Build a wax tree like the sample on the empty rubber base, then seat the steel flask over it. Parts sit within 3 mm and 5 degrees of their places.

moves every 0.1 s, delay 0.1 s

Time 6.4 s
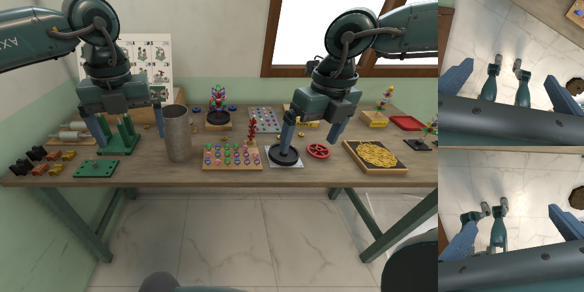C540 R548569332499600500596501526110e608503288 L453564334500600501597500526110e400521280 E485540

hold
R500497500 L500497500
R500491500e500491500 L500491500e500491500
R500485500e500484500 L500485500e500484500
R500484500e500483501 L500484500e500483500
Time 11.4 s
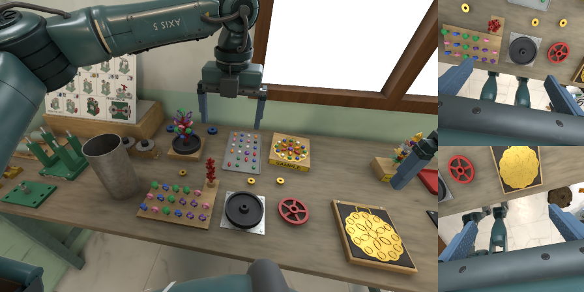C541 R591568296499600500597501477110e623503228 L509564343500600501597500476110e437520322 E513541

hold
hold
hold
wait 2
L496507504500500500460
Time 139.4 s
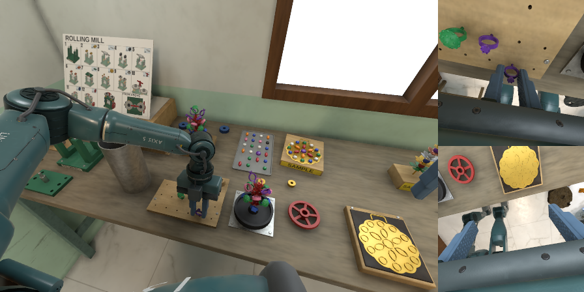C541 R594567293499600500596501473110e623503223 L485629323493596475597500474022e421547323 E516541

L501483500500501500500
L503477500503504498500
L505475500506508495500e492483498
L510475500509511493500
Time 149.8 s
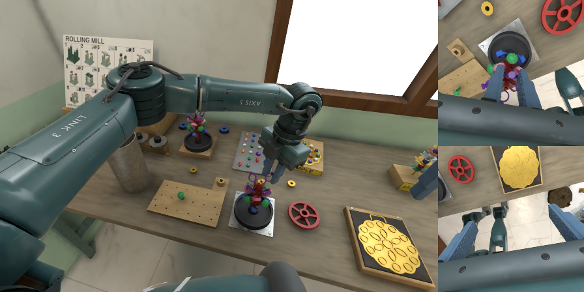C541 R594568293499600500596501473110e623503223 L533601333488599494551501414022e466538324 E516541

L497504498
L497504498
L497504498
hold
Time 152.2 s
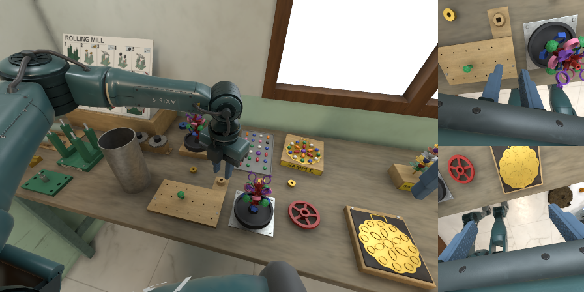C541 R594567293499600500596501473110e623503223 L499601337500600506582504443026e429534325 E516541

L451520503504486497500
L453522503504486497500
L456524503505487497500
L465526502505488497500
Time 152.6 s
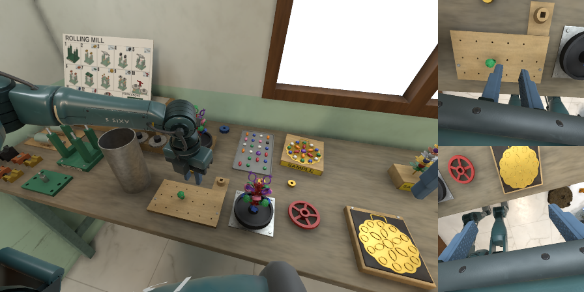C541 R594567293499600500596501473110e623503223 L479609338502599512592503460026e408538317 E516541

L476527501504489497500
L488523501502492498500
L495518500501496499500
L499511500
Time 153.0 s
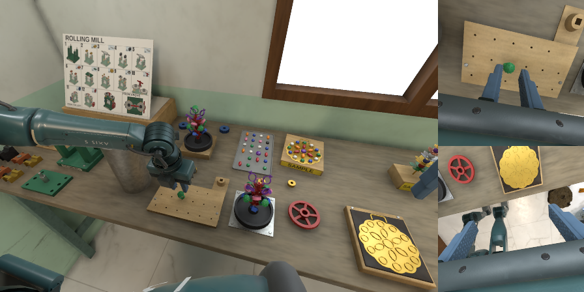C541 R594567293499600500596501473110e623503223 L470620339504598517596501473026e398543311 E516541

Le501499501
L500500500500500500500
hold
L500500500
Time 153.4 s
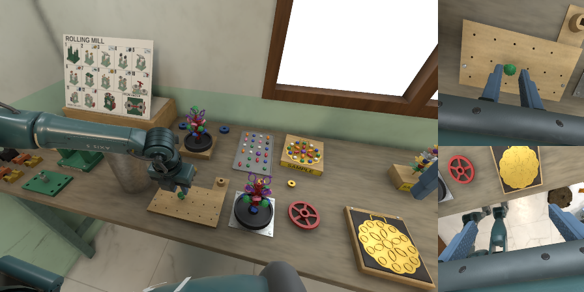C541 R594568293499600500596501473110e623503223 L470622339504598518597501474026e399544311 E516541

L500504500
L500510501
L500515500
L500516500
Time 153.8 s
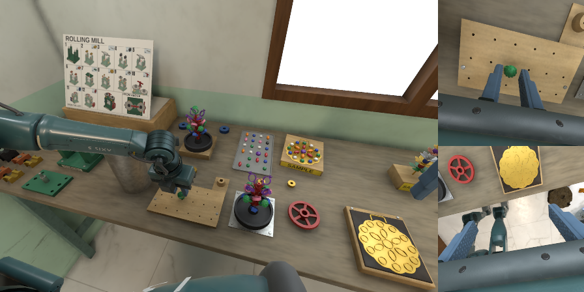C541 R594568293499600500596501473110e623503223 L470624339504598518597501474026e399545311 E516541

L500513500
L501509500
L500505500
hold
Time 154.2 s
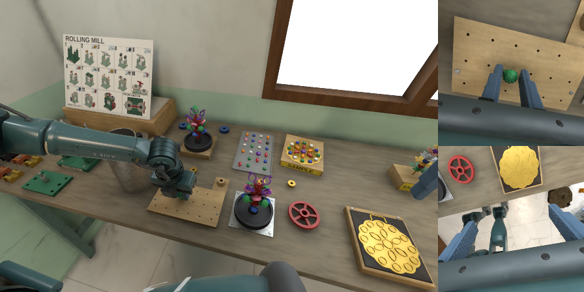C541 R594568293499600500596501473110e624503223 L470629339504598518597501474026e400547312 E516541

hold
L500500500500499500495
hold
hold
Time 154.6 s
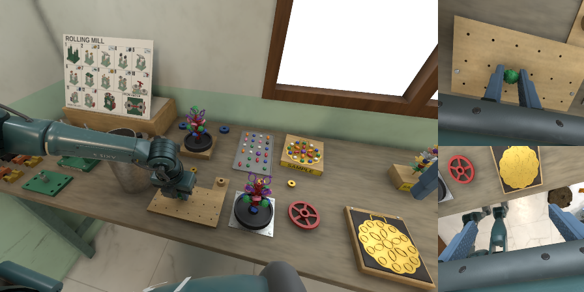C541 R594568293499600500596501473110e624503223 L470630339504598518597501475022e400548312 E516541

hold
L500491500
L501481500
L504473500
L509471498
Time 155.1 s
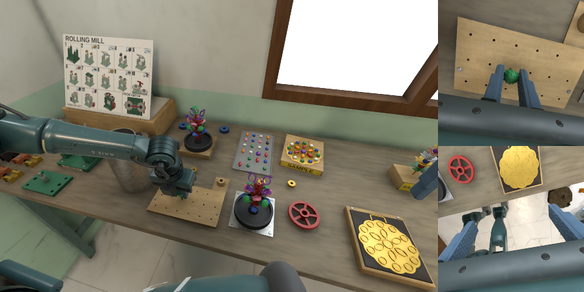C541 R594568293499600500596501473110e624503223 L470626339504598518597501475022e399546312 E516541

L521468496
L533466494500501501500e524484518
L541466494e535482521
L545468493
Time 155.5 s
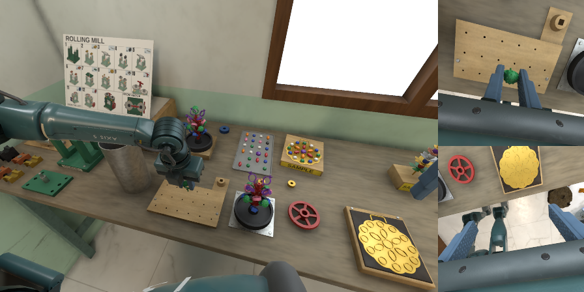C541 R594568293499600500596501473110e624503223 L478613337504598518597501474022e404541315 E516541

L547470492499500500500
L548471492
L548472493
L548473493500500500500
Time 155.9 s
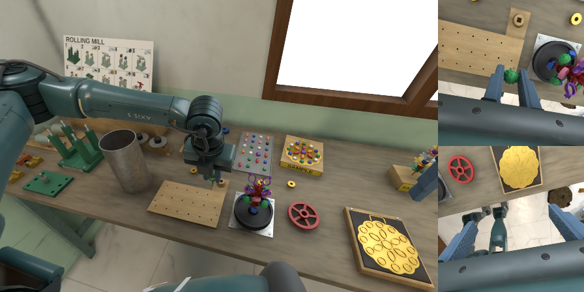C541 R594569293499600500596501473110e624503224 L498601334503598517597501474022e421536323 E516541

L548475492
L547480492499500501500
L540492494
L529505495e529500500
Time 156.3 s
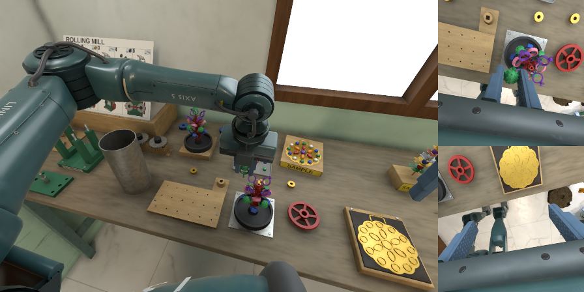C541 R594569293499600500596501473110e624503224 L518590330502599516597502474022e441531327 E516541

L515512497e515504500
L505513499e506504500
Le501502500
L500504500
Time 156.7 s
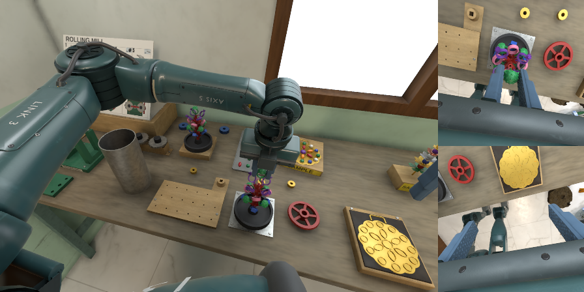C541 R594568293499600500596501473110e624503223 L526593329502599516597502474022e450532327 E516541

L500500500
hold
hold
hold
L500502501
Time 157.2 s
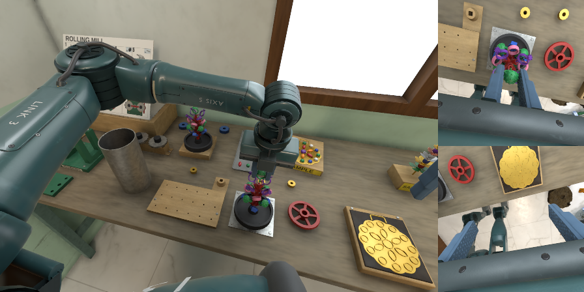C541 R594568293499600500596501473110e624503223 L526594329502599516597502474022e450531327 E516541

L500504501
L500505501
L500504500
L500504500
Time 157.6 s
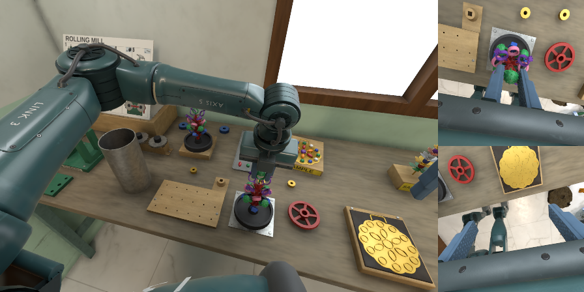C541 R594568293499600500596501473110e623503223 L526595329502599516597502474022e450532327 E516541

L500505499
L500505500
L500505500
hold
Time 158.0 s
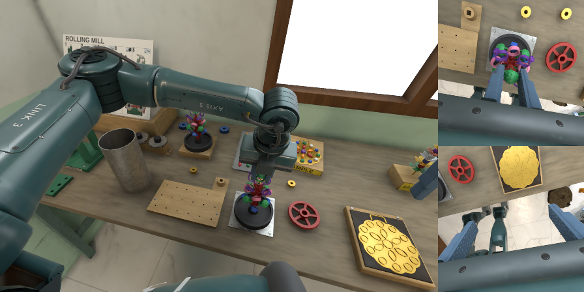C541 R594568293499600500596501473110e623503223 L526597329502599516597502474022e450533327 E516541

L500502500
hold
L500501500499500500500
hold
hold
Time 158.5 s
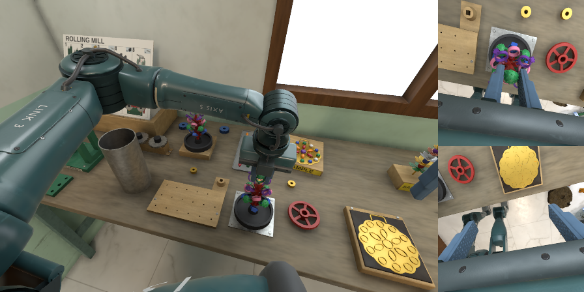C541 R594568293499600500596501473110e624503223 L526597329502599516597502474022e450534327 E516541

hold
L500501500500500500504
hold
L500496500
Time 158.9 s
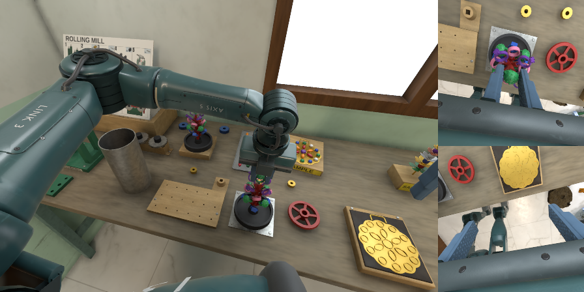C541 R594568293499600500596501473110e624503223 L526598329502599515597502474026e450534327 E516541

L500487499
L498478499502499500500
L496473499504496501500
L487472501507492501540
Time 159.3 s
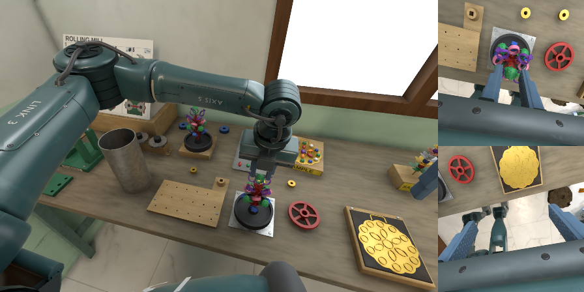C541 R594568293499600500596501473110e623503223 L525591329502599517597502475026e450531327 E516541

L473476503510488502540
L460482506512486502540
L453488508513486502540
L449493509513486502540
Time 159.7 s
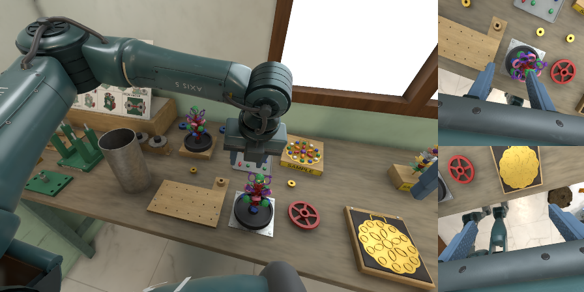C541 R594568293499600500596501473110e623503223 L513582330496595531600507493054e443524325 E516541

L447495510513485503540
L446497510512485503540
L445498510512486503534
L444499510513486502500
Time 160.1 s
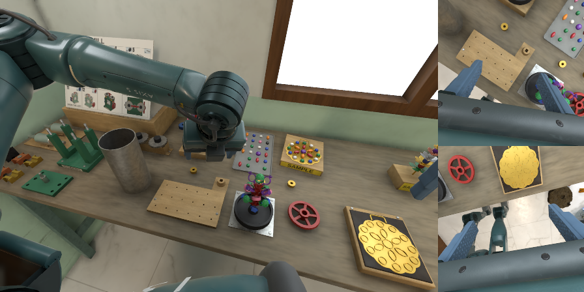C541 R594568293499600500596501473110e623503223 L491580335485587546598509515090e428521322 E516541

L443500510513485502500e462500486
L443500510512485503500
L443499510512486503500
L444500510511487502500
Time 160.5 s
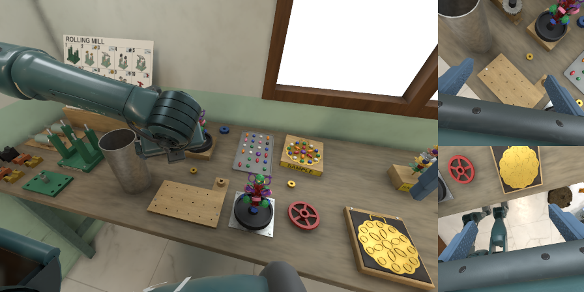C541 R594568293499600500596501473110e624503223 L467581339471577557593507537110e411522317 E516541

L445500510511488502500
L450500509510489502500
L458499507508491502500
L468499505505494502500
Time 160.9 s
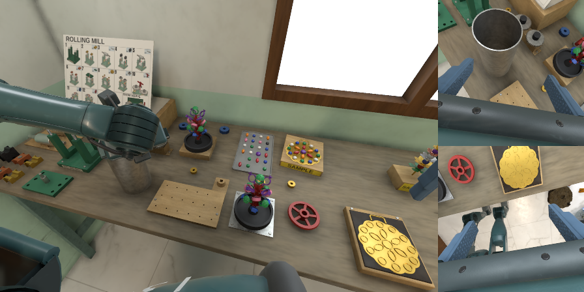C541 R594568293499600500596501473110e624503223 L445581343460568562585502553110e395527307 E516541

L478500504504496501500
L487500503
hold
hold
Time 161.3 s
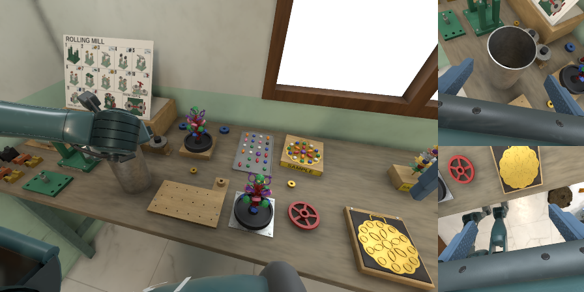C541 R594568293499600500596501473110e624503223 L436581344456564563582501557110e387530300 E516541

hold
L495507507
L489514515
L484522522501499500500
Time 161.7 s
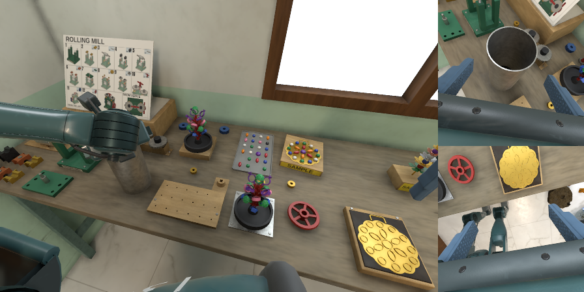C541 R594568293499600500596501473110e623503223 L435581345456564563582501557110e387531299 E516541

L482525526
L482526525e496505496
L484523522
L489516517
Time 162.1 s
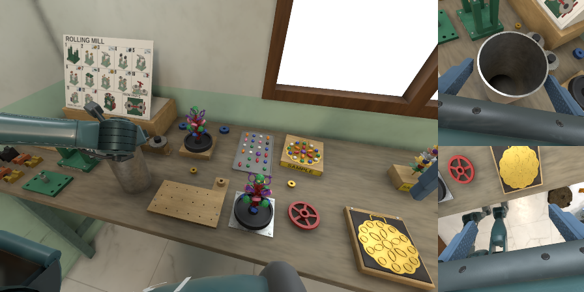C541 R594568293499600500596501473110e624503223 L427592356455563563582501558110e385534297 E516541

L493511510
L496505505
hold
hold
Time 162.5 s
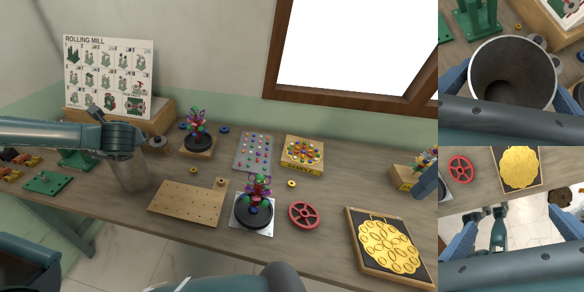C541 R594568293499600500596501473110e624503223 L424596360455563563582500557110e384535297 E516541

L501500500500500500460
L501500500500500500460
L500500500500500500460
L500500500500500500460
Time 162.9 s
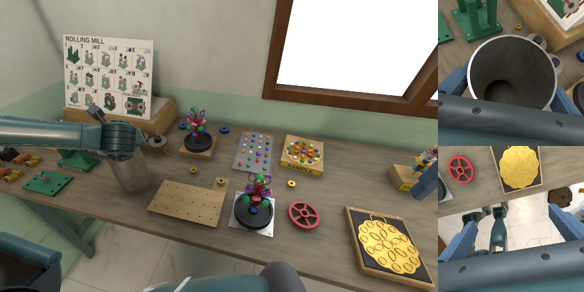C541 R594568293499600500596501473110e623503223 L425596360455563563582500557100e385535297 E516541

L500500500500500500490
L500500500500500500490
L500500500500500500490
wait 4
L500492500
L500483500
L501474501
L502469500502501500500
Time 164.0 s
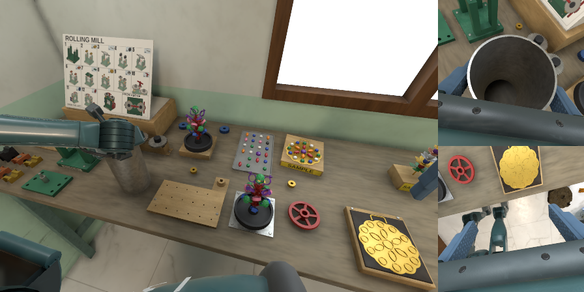C541 R594568292499600500596501473110e624503223 L424594360455564562582501558100e384535296 E516541

L502466499501504501500
L504465499501508501500
L512465497502513500500
L522466494502517500500
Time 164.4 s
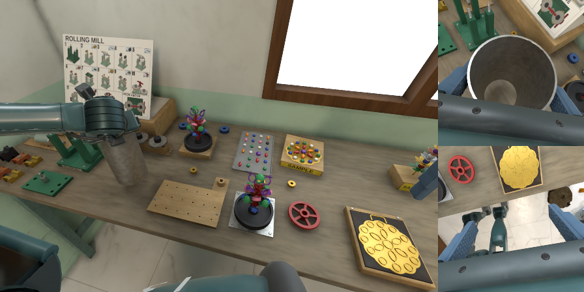C541 R594568293499600500596501473110e624503223 L425582360459564564585502553100e381533292 E516541

L531467491501519500500
L536469489501519500500
L540471488501519500500e503490503
L541473488501519500500e505486505
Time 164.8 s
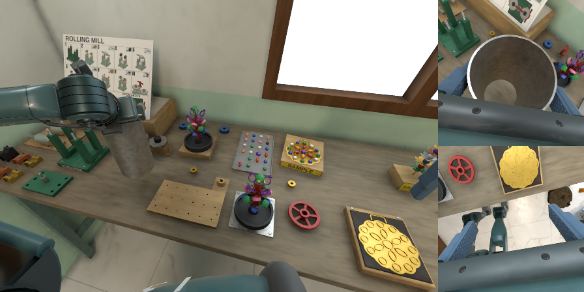C541 R594568293499600500596501473110e624503223 L436570357477565573596501529100e379532288 E516541

L543474487501519500500e508484508
L544476486501519500500e509484509
L545476486501519500500e511484511
L545477487501519499500e512483510
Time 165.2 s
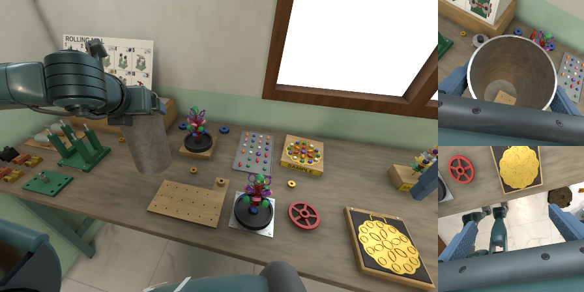C541 R594568293499600500596501473110e624503223 L454560352498565576600501501100e382526291 E516541

L545477487502519499500e515483511
L545478486502519500500e515482511
L545478486501519500500e516483512
L545478487501519499500e518483511
